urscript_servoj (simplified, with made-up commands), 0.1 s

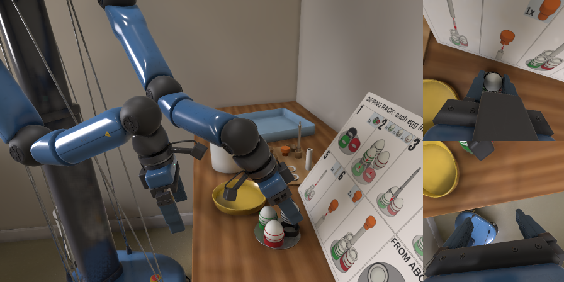R joints -22 18 94 5 -102 160, 533 -13 97, 13 14 -98, 69 -73 -1, 94. L joints -13 36 53 -26 -73 62, 708 170 60, 36 35 -86, 70 -71 0, 41. Torso joints 751. Base. Camera 934 -320 463, -63 67 -39, 75 66 -7
right: servoj([-0.3840, 0.3180, 1.6342, 0.0827, -1.7750, 2.7912])
right: rq_move(0)
left: servoj([-0.2237, 0.6364, 0.9193, -0.4583, -1.2819, 1.0775])
left: rq_move(145)
set_torso([0.751])
set_base([0.000, 0.000, 0.0000])

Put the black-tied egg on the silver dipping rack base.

right: servoj([-0.3838, 0.3175, 1.6350, 0.0828, -1.7752, 2.7911])
left: servoj([-0.2237, 0.6479, 0.8483, -0.4667, -1.2271, 1.1052])
left: rq_move(152)
set_base([0.000, 0.000, -0.0001])
